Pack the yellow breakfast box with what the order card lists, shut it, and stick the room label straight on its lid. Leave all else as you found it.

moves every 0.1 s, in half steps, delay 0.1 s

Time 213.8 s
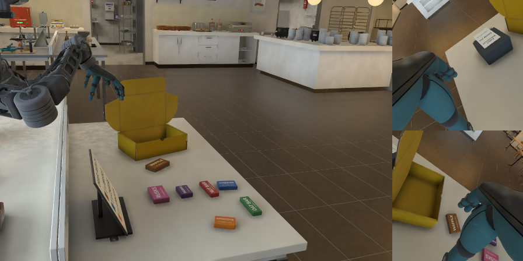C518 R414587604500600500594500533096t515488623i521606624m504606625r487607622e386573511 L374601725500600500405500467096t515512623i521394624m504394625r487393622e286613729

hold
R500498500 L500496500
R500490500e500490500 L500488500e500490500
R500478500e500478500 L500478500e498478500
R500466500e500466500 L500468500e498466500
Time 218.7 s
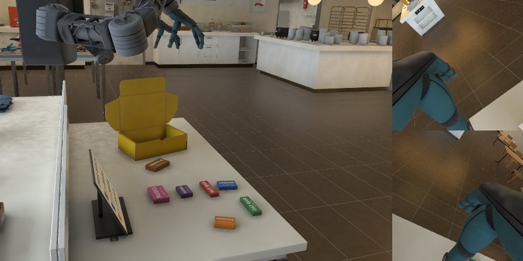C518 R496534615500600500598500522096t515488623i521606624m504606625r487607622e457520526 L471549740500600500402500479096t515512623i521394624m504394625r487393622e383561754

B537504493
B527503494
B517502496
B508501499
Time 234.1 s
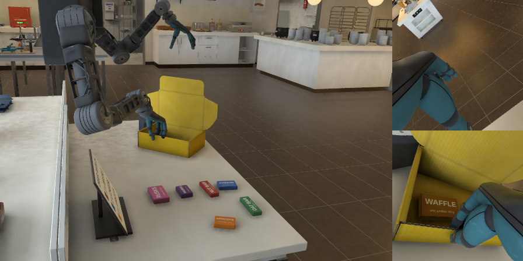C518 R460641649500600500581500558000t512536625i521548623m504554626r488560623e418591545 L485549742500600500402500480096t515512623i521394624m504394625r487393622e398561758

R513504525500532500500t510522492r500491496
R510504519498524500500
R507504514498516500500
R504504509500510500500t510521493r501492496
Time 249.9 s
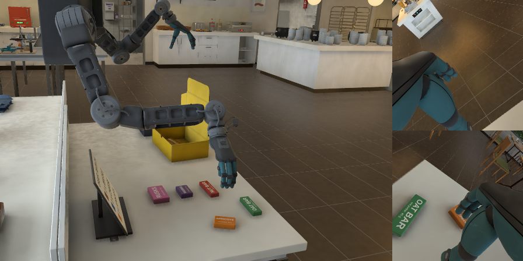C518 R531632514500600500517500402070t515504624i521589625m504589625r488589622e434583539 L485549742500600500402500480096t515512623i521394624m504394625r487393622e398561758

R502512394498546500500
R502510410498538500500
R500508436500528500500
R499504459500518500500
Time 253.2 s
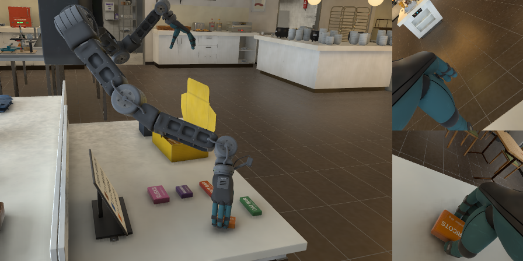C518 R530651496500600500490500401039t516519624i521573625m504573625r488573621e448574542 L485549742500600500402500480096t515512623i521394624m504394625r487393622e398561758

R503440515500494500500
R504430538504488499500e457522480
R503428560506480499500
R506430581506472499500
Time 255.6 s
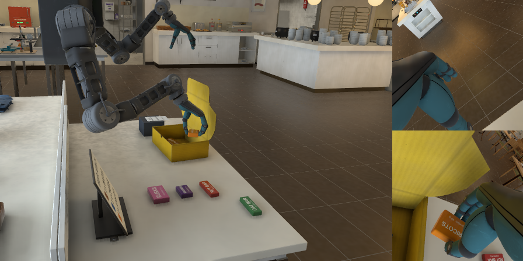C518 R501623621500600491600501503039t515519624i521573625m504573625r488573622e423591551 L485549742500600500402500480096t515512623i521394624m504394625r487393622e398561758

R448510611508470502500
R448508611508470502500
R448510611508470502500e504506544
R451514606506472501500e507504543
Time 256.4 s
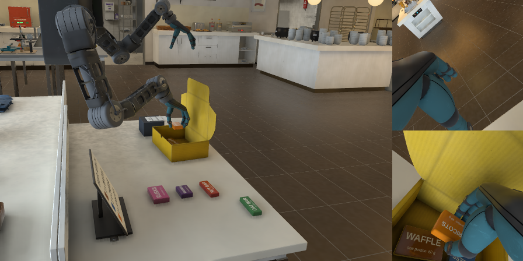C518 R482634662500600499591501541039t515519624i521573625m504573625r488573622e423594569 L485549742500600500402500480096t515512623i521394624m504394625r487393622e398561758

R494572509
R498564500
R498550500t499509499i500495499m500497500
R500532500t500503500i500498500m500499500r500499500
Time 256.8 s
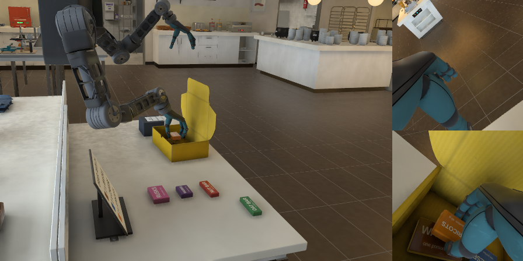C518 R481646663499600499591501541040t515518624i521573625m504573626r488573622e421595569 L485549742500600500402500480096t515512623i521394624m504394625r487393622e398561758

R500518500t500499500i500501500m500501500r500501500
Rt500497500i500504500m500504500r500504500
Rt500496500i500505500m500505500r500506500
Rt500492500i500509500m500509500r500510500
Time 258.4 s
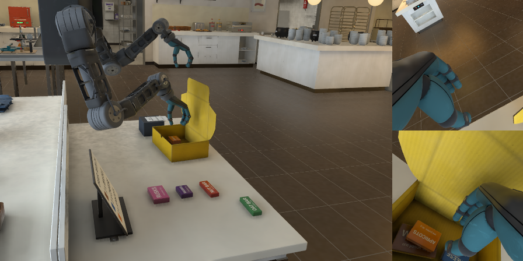C518 R485620651496600503591502540038t515521624i521573625m504574625r487572621e425593560 L487574721506597478405499470039t515480624i521426626m504427625r488426622e388579745

R536424406508502512500t500504499i500494499m500496499e521480435 L504582427473484502500t500498500i500503500m500503500r500503500
R542426405510502510500t501506499i500494499m500496499 L504570435481488502500
R548426406510500509500t500500501i500499500m500501501 L504558446487492501500t500491498i500505499m500504499
R553428412514500509500t500503500i500499500m500500501 L503542462492496500500t500497500i500502500m500501500
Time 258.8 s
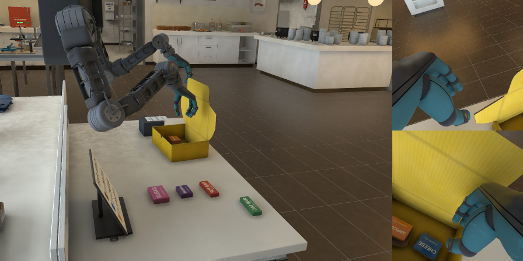C518 R493604631489599509591507540027t516526623i521567625m504570624r488571622e428588547 L488590707507593464408493462032t515477624i521430625m504430625r488429622e384587735

R558430415517500508500t499497501i500504501 L502528474i500499500
R563438420519500508500 L503512488t500503501i500498500m500498500
R568446433519498506500 Lm500499500
R574464462517498506500t500499500 L500500502
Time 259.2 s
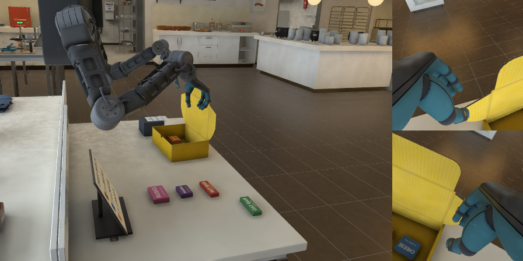C518 R508590614483596524591506542032t515524624i521570625m504570625r488571622e433583539 L488593703508592462408492462032t515477625i521430625m504430625r488429622e383588732

R578488489515498507500
R577510515511498507500
R567522530507498506500
R548522531503498503500
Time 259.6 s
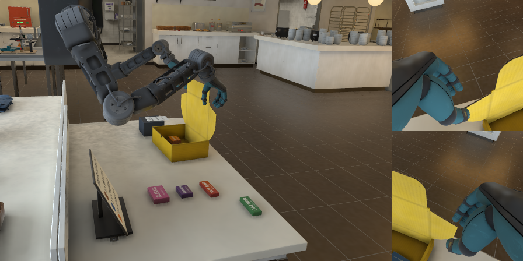C518 R523592618477593530589508544032t515524624i521570626m504570625r488571622e442580545 L488593703508592462408492462032t515477625i521430625m504430625r488429622e382588732

R532516524502498500500
R516508510
R505504503
R500502500500500500500
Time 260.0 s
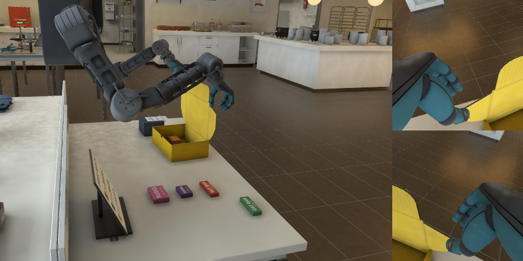C518 R526593620477593530589508545032t515524624i521570626m504570625r488571622e445580548 L488593703508592462408492462032t515477625i521430625m504430625r488429622e382588732

hold
Rt500501500i500499500r500499500 L500502498t500498500r500501500
R498508502t501505499i500496499m500498499 L501508496t500499500i500501500m500501500
R495518505500502500500t500504500i500495500m500495500r500495500 L502518492500498500500t500495500i500504500m500505500r500505500
R491532510t500502500i500498500m500499500 L503532488
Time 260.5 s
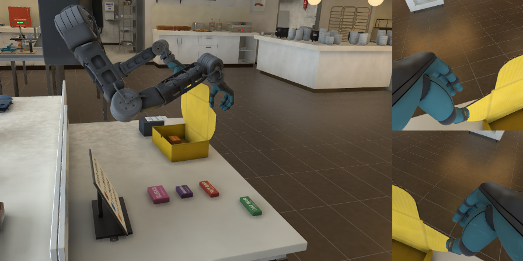C518 R526594620477593530589508545028t515526624i521568625m504569625r488570622e444580549 L488594703508592462408492462030t515476625i521430625m504430625r488430622e382588732

R489542514t500507499i500496499m500498500 L504542482t500497499i500501500m500501500
R488546516t500501500i500499500 L504546480t500492498i500503499m500501499
R489544514502502502500t500505499i500496499m500497499r500495500 L504544480t500498500i500501500m500501500r500505500
R491534512t500501501i500498501m500496500r500495500 L505534487500498500500t500494499i500504500m500503500
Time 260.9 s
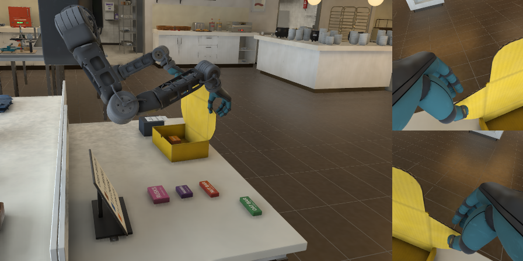C518 R524604623477592531590508544020t515530623i521564625m504566625r488565622e441583550 L489604699508592463408492461019t515468623i521435625m504434625r488435622e380590729

R494524509500500500500i500497501m500496501r500494500 L504522491t500499501m500504501r500505500
R497512503t500501501i500497501m500496501r500494500 L501510496i500504500m500504500r500505500
Rt500503500i500494500m500495500r500494500 Lt500499501i500504500m500505500r500505500
Rt500504500i500493500m500494500r500494500 L500500500t500497500i500504500m500505500r500505500
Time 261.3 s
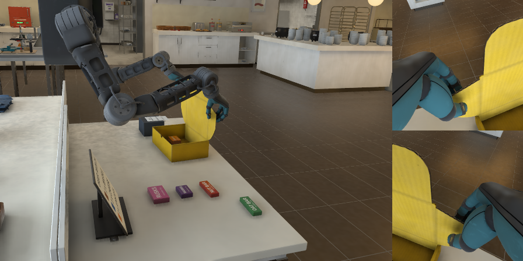C518 R523607624476592531590508544014t515532624i521561626m504562626r487558622e439584550 L489607697508592463409492460014t515467624i521438625m504438625r488441622e379591727

Rt500504500i500493500m500495500r500494500 Lt500496500i500504500m500505500r500505500
Rt500504500i500493500m500495500 Lt500496500i500504500m500505500r500505500
Rt500504500m500494499r500498499 Lt500496500i500504500m500505500r500504500
Rt500504500m500494500 Lt500496500i500504500m500505500
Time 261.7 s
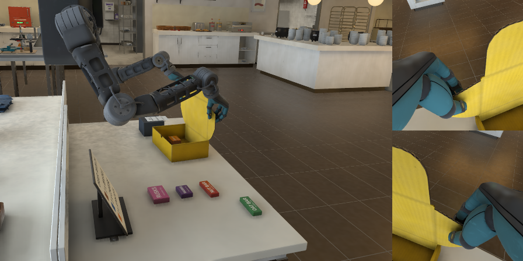C518 R523607624477592531590508544003t515536624i521553626m504555626r487553622e439584550 L489607697508592463409492460004t515463624i521443625m504444625r487447622e379591727

Rt500504498i500495498m500500499r500498499 Lt499500500i500504500m500504500r500500499
R500500500t501511496i500492497m500499499 Li500504500m500501499
Rt502517493i499489495m500497497 Lt500494498i500501499m500502499r500502499
Rr501498499 Lt501486496i500504498m500503498r500501500
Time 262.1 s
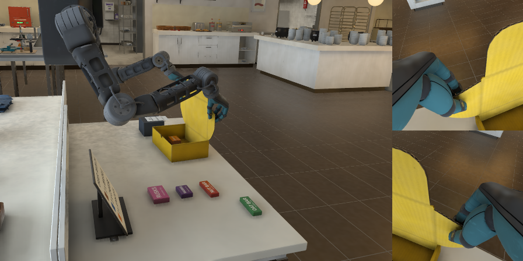C518 R523607624477592531590508544000t515538624i521551626m504553625r487552622e439584550 L489607697508592463409492460001t515464625i521447625m504447625r487447621e379591727

Rt501517494i499489496r501497499 Lt502481493i499507497m500505498r500502499
Lr501503499
Rr500498499 Li499509496m501506497
Ri498488495
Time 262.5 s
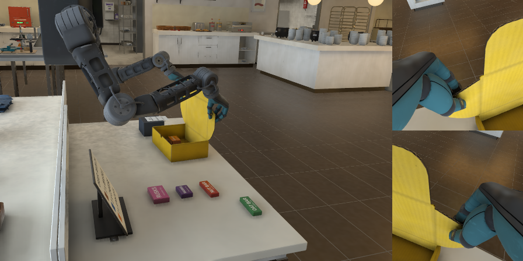C518 R523607624477592531590508544000t515538624i522551626m504552624r488551622e439584550 L489607697508592463409492460000t515460624i520447625m504447626r487448621e379591727

R498500500500504500500 L498500500500496502500
R496500499500510502500 L496500499498490502500i500508497
R493500496499520504500 L491500496498480502500
R487500495497530503500 L487500493497470503500
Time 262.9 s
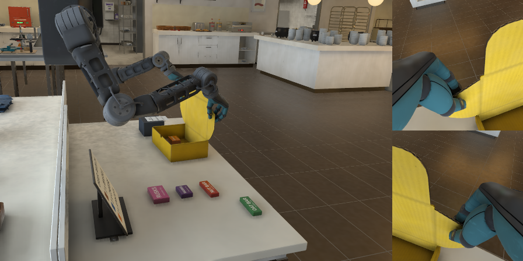C518 R522607624478592533592509537000t515538624i521551626m504552624r487552622e438585550 L488607697510592462412491454000t516461624i521447625m505447625r488448622e378592725

R481500494497540505500 L484502488497462505500
R480500496498546508500 L483502486495456505500
R478502497500548508500 L483502484493452505500
R473502500501548506500t503517494i499491496r501495498 L484502482493452505500
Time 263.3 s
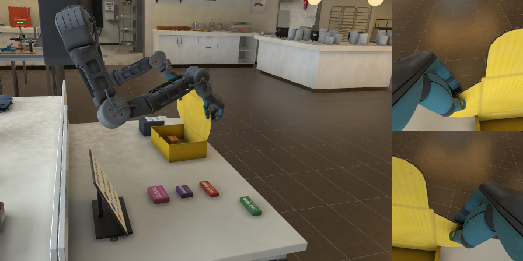C518 R519607623484592537599513511000t514538624i521550625m504553624r487554622e431589552 L486607695517592464427487433000t515461624i521448625m505447625r488448622e377595715

R470504504503548507500 L483504478491452504500e503508460
R470504506504548509500 L483504476491452502500e505504477
R469506509506546508500 L485506474490452500500e508502483
R469508511509546506500 L486508472488452499500e510502490
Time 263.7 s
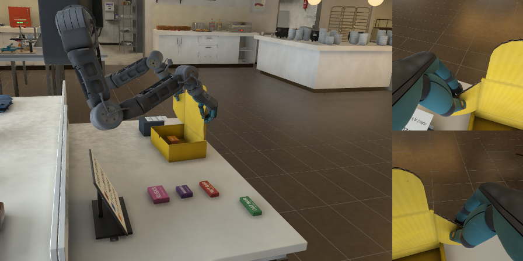C518 R514607623494590543596518476000t515538624i521551626m504553624r487553622e424593557 L483607691528590467455482413000t515461624i521448625m505448625r488449621e377597709

R466510513511546507500e465514527 L487510468486454497500e510502492
R466512515513546507500t503516494i499488495m500497499r500498499e470510514 L487512466487454495500e507502485
R462516514516544504500e470508497 L486516464488458491500e499502485
R458520513519540498500e459508489 L482522461489462485500e482504480
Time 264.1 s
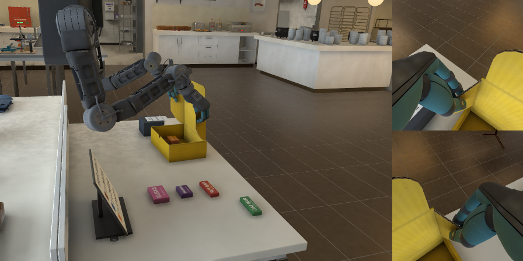C518 R509608624507586551582524448000t515539624i521553626m504553624r487551621e417595560 L480608686543586472487475404000t516461624i521446625m505447625r488450621e378597707

R455530508520530492500e438510486 L474530461492470480500e460504477
R450540503520520486500e416508481 L468538462497478477500e439504472
R449548497517510481500e398504479 L464546467504488474500e426498483
R450556493516504477500e394496472 L462554471508496473500e425492504
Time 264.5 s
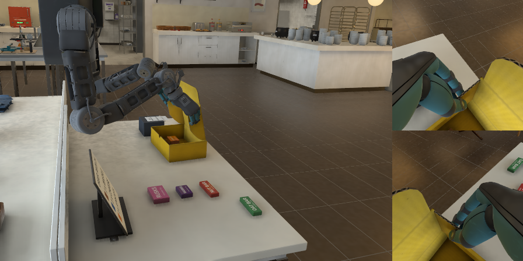C518 R501611624527577558571525435000t516538624i521554626m504553624r487551621e400596556 L475612681562577482504475403001t516462624i522446625m505446625r488450621e367597702

R457558490514500476500 L464554477510500474500
R463554490511498478500t502515495i499487496 L469550481509502477500
R475544492508498483500t501507498i500494498m500498499r500499500 L480542487508504483500
R485534495504496491500t500499500i500500499m500501500r500501500 L487530493505504489500
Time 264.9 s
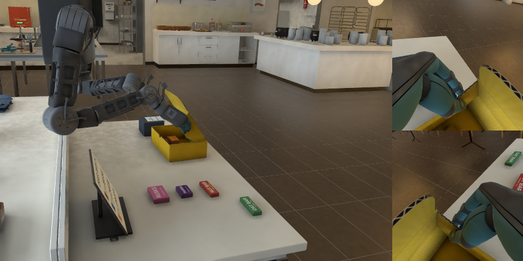C518 R494620621542564564574516435001t515538624i522554627m504553625r487550621e383594550 L468620678575565490502483401000t515462624i522446625m505446626r488450621e356595705

R493522496503496497500t500498500i499503500m500503500r500504500 L495520495
Rt500497499i500504499m500505500r500506500 L499512496498504500500
Rt499491500i500512500m500511501r500511500
Rt499490500i499514500r500512501
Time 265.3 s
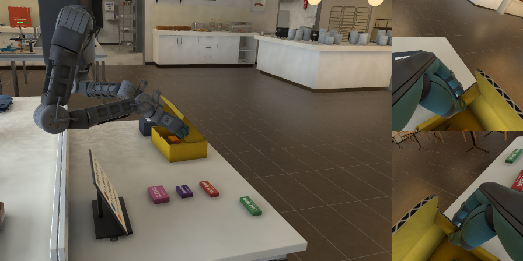C518 R493623621544562566575515436012t515532624i522560626m504559625r487557621e381593549 L467622677579561491500485401000t515462624i522446625m505446626r488449621e355595706

Rt500495500i499507499
Rt501500500i500500499 Lt503483494r500502499
R497496497t500498500i500501499m500505500r500505500
R489490493
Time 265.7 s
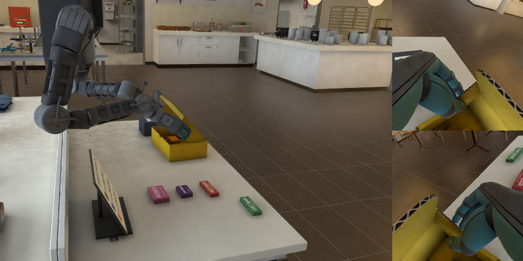C518 R493623621543562566575515436024t515527624i521567625m504565626r487565621e381593549 L467622677579561491500485401000t515462624i522446625m505446626r488450621e355594706

R480478487
R471468481t500497500i500502500m500502500r500503500
R471464473500496502500t500486500i500513500m500513500r500512500
R479468465497490505500t500478500i500521500m500519500r500521500e502476437
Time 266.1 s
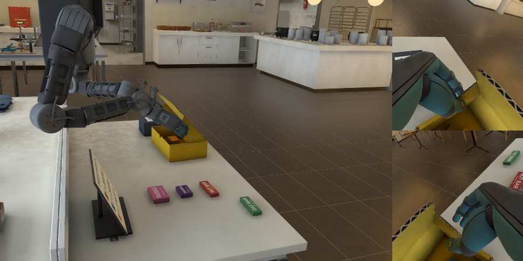C518 R487617617542562566576516437037t515521624i521573625m504573626r487573621e377590544 L467622677579561491500485401000t515462624i522446625m505446626r488450621e355594706

R501474451494476509500t500482500m500518500e543466403
R522482437493464513500r500511500e580446373
R543478444491456514500
R556470461484454515500
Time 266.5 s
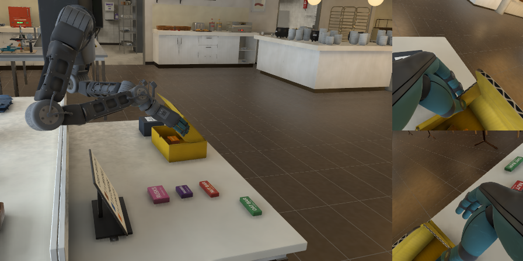C518 R488613607525568569585519451071t515504624i521590625m503590626r487591622e392580521 L467622677578561491500485401000t515462624i522446625m505446626r488450621e355594706

R564454496477458511500 L502506498t504483494
R570436528472464506500
R567426556471468502500
R562424569469468499500
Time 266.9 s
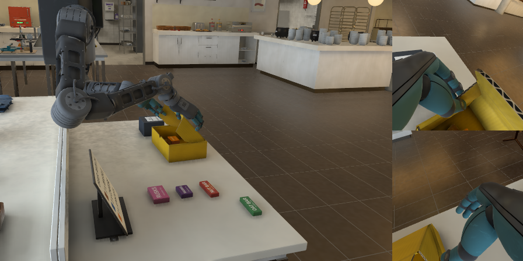C518 R503601610499582557596517477072t515503624i521590625m503590626r487591622e421575519 L467622677578561491500485401000t515462624i522446625m505447626r488450621e355595706

R539436581468466497500
R508450590468464495500
R471472600469464493500
R447486607469462491500
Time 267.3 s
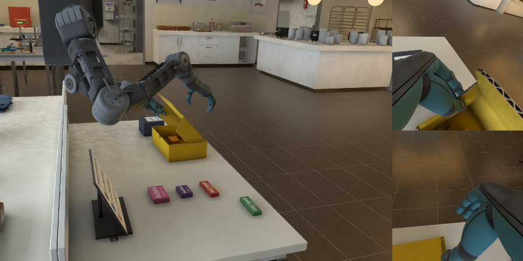C518 R505592627490593535599511499072t515503624i521590625m503590626r487591622e442575535 L467622677579561491500485401000t516462624i522446625m505447626r488450621e355595706

R434494610470460489500
R432496610472462488500e546498584
R431498605474464486500e542496585 Lr500503499
R434498600477464484500
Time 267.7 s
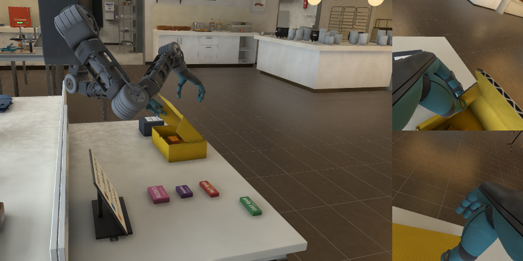C518 R491591649493599511597504525072t515503624i521590625m503590626r487591622e452575553 L467622677578561491500485401000t516462624i522446625m505447626r488450621e355594706

R447498578480470487500
R463498553486480491500
R481500529493490496500 Lr501504498
hold
